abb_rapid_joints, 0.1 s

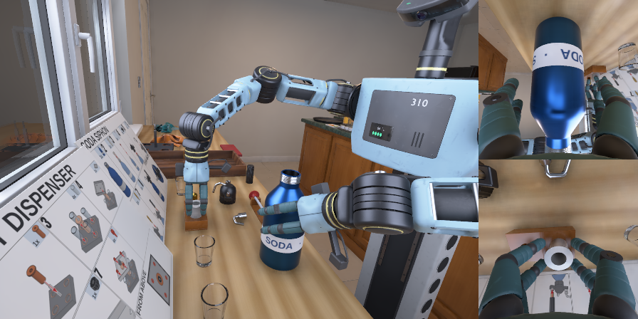R joints 101 24 -127 63 -65 67 135, 589 -205 919, 0 0 -100, 25 97 0, 36, tips 19 -26 131, 19 26 131, -19 26 131, -19 -26 131. L joints 86 50 -104 104 -43 40 19, 444 24 987, -7 -82 -57, 100 -9 1, 112, tips 19 66 131, 19 -66 131, -19 -66 131, -19 66 131. Torso joints 727. Base. Camera 758 378 1253, -43 -85 -31, -90 43 7
T_ROB_R: MoveAbsJ [101.1,24.3,-126.6,63.5,-65.1,67.0,135.4], vmax, fine, tool0;
T_ROB_R: g_MoveTo 35.7;
T_ROB_R: Set_thumb [18.6,-25.9,131.0];
T_ROB_R: Set_index [18.6,26.0,131.2];
T_ROB_R: Set_middle [-18.6,26.0,131.2];
T_ROB_R: Set_ring [-18.6,-26.0,131.2];
T_ROB_L: MoveAbsJ [86.5,50.2,-103.6,104.5,-42.9,40.2,18.5], vmax, fine, tool0;
T_ROB_L: g_MoveTo 111.7;
T_ROB_L: Set_thumb [18.6,66.1,131.0];
T_ROB_L: Set_index [18.6,-66.1,131.0];
T_ROB_L: Set_middle [-18.6,-66.1,131.0];
T_ROB_L: Set_ring [-18.6,66.1,131.0];
Set_torso [726.8];
Set_base [0.0,0.0,0.0];

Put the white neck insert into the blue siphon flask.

T_ROB_R: MoveAbsJ [101.0,24.4,-126.6,63.6,-65.2,66.8,135.5], vmax, fine, tool0;
T_ROB_R: Set_thumb [18.6,-26.1,130.8];
T_ROB_R: Set_index [18.6,25.8,131.5];
T_ROB_R: Set_middle [-18.6,25.7,131.5];
T_ROB_R: Set_ring [-18.6,-25.7,131.5];
T_ROB_L: MoveAbsJ [85.1,46.7,-104.5,103.6,-44.2,36.7,19.5], vmax, fine, tool0;
Set_base [-0.1,0.3,0.0];
